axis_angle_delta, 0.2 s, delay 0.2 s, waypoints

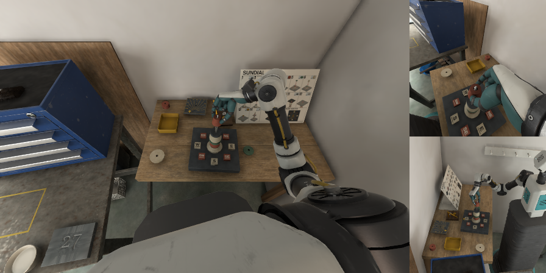R 418 -166 259, -22 45 -87, 89 46 1, 17, tips 15 25 124, 16 68 125, 7 45 62, -10 42 56, -22 42 51. Base. Camera 62 -22 679, 55 -14 -82, -25 -97 0

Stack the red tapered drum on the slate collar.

position: -0.1 0.0 -5.5; rotation: -0.12 0.54 0.83 0.8; gripper: 0.2; thumb: 0.1 1.1 -0.2; index: 0.2 -1.2 -0.3; middle: 0.0 0.0 0.0; ring: 0.1 -0.1 0.1; little: 0.0 0.0 0.0
base: 0.0 0.0 0.0
